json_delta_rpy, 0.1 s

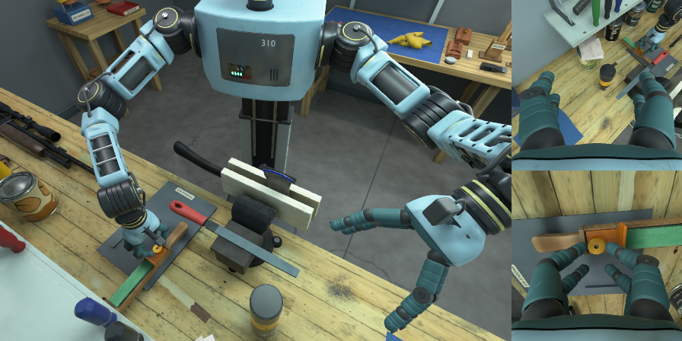R 531 -201 61, 0 0 -100, 91 -41 0, 23, tips 19 -20 131, 19 20 131, -19 20 131, -19 -20 131. L 623 264 388, 36 -65 -67, -87 -49 0, 112, tips 19 66 131, 19 -66 131, -19 -66 131, -19 66 131. Base. Camera 782 142 753, -62 -13 -77, -20 98 0

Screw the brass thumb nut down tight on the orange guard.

{"right": {"rotation": {"roll": -0.1, "pitch": 0.0, "yaw": -1.2}, "grip": 0.09, "thumb": {"thumb_x": 0.0, "thumb_y": 4.3, "thumb_z": -2.4}, "index": {"index_x": 0.0, "index_y": -8.3, "index_z": -3.3}, "middle": {"middle_x": 0.0, "middle_y": -8.0, "middle_z": -3.3}, "ring": {"ring_x": 0.0, "ring_y": 6.9, "ring_z": -3.2}}}
